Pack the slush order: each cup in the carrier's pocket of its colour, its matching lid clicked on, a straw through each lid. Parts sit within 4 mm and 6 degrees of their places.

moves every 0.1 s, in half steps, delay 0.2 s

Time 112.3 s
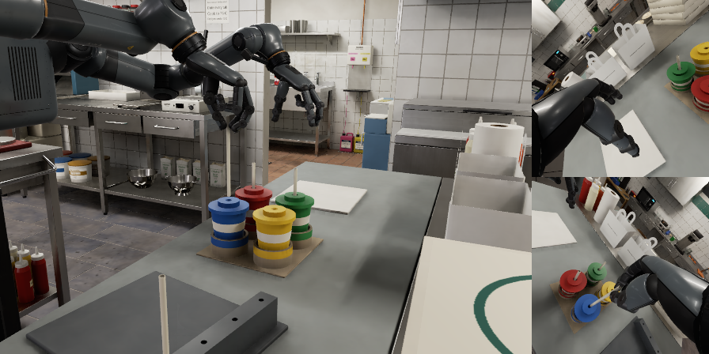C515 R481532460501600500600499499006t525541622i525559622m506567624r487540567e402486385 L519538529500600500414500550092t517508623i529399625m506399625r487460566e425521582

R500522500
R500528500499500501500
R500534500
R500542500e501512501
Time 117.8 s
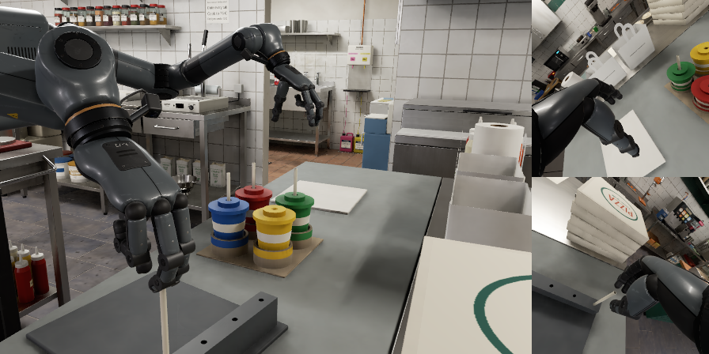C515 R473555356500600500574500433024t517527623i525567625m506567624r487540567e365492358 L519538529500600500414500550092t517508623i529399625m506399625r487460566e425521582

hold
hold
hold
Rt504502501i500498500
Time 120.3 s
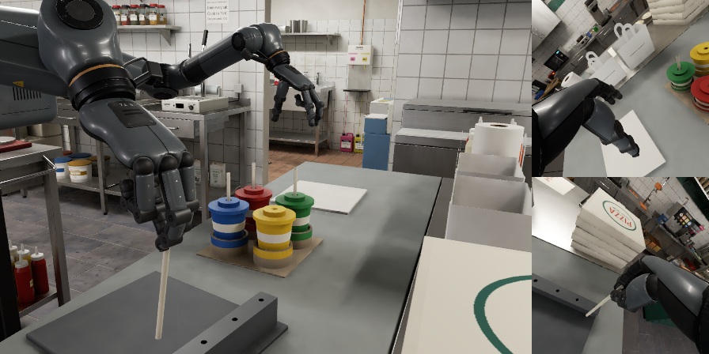C515 R474544359500600500576500435005t525543621i525561624m506567624r487540567e365487358 L519538529500600500414500550092t517508623i529399625m506399625r487460566e425521582

R535486599500480500500
R534486600500482500500
R533486599501482501500e553498528
R534484600503480500500e548492530
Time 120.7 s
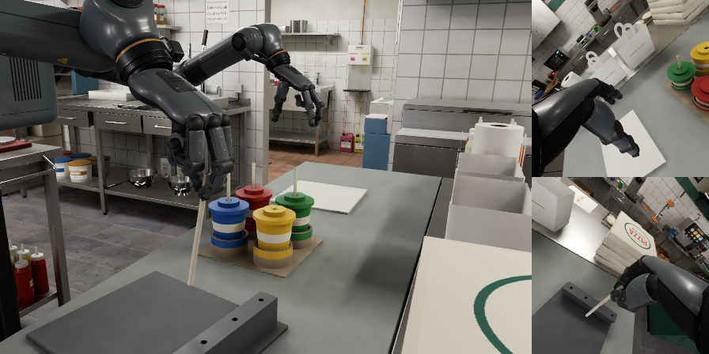C515 R481537379500600500584500446005t525543621i525561624m506567624r487540567e374486362 L519538529500600500413500550092t517508623i529399625m506399625r487460566e425521582

R534484600501480499500
R536486601500480500500
R537484600500480500500
R535486599500482500500
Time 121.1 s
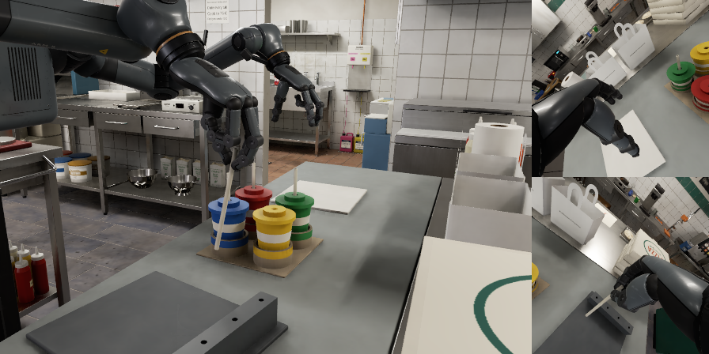C515 R489534403500600500592500460005t525543621i525561624m506567624r487540567e385485368 L519538529500600500414500550092t517508623i529399625m506399625r487460566e425521582

R534486600501482499500e553496552
R533484599501480499500e548492554
R533484599501480499500e546494557
R531486589500482497500e540496557 Le500506497
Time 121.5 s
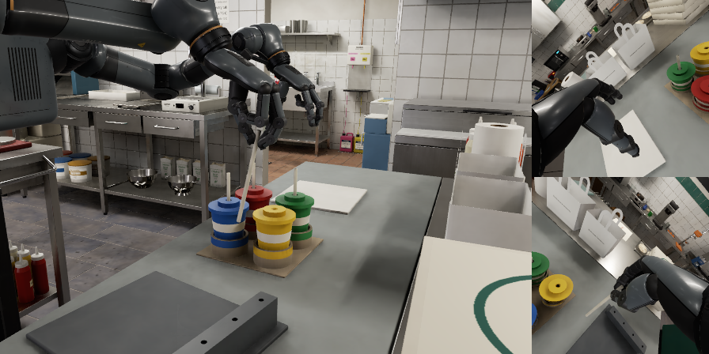C515 R496531425499600500596501473005t525543621i525561624m506567624r487540567e396485379 L519538529500600500413500550092t517508623i529399625m506399625r487460566e425521582

R525490574499486499500
R517492553500490500500
R510494533501494499500
R505496515501496499500
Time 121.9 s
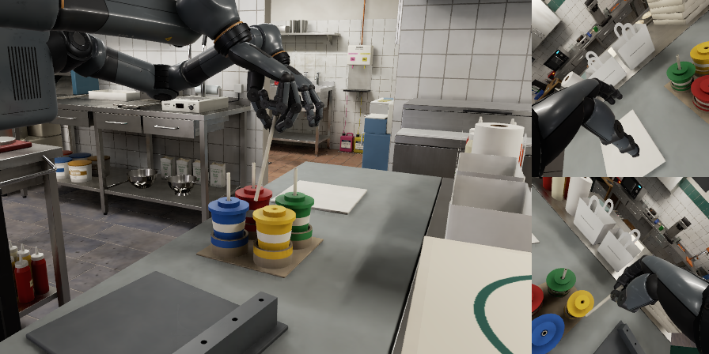C515 R502528442500600500599500485005t525543621i525561624m506567624r487540567e405484391 L519538529500600500413500550092t517508623i529399625m506399625r487460566e425521582

hold
hold
hold
R508506500
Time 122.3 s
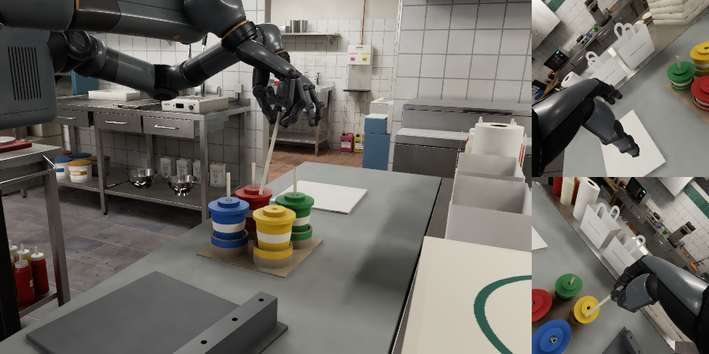C515 R504527449500600500599500490005t525543621i525561624m506567624r487540567e407484394 L519538529500600500413500550092t517508623i529399625m506399625r487460566e425521582

R518510498
R528516496
R532522497
R524524497
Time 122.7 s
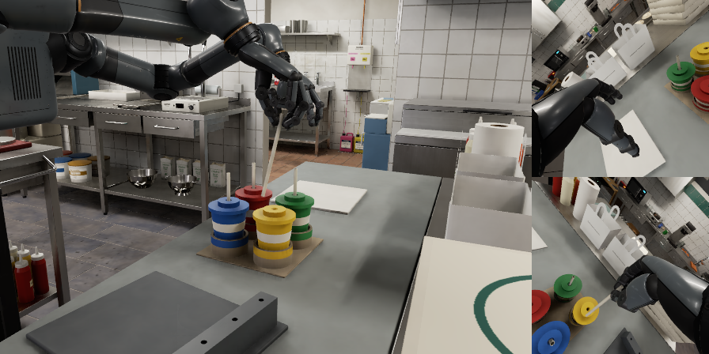C515 R505528448500600500599500490005t525543621i525561624m506567624r487540567e408485395 L519538529500600500414500550092t517508623i529399625m506399625r487460566e425521582

R508520500
R500516500
R499516499
R499518499
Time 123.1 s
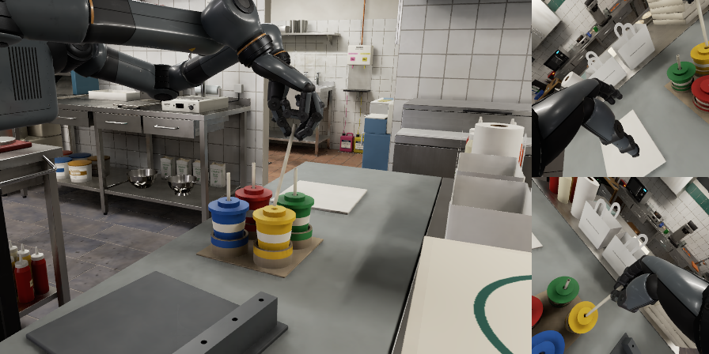C515 R511533448500600500599500489005t525543621i525561624m506567624r487540567e410488399 L519538529500600500413500550092t517508623i529399625m506399625r487460566e425521582

R497524500500502497500
R485526502498502490500e487508472
R468530503496500480500e477510453
R460540502496500475500e474522448
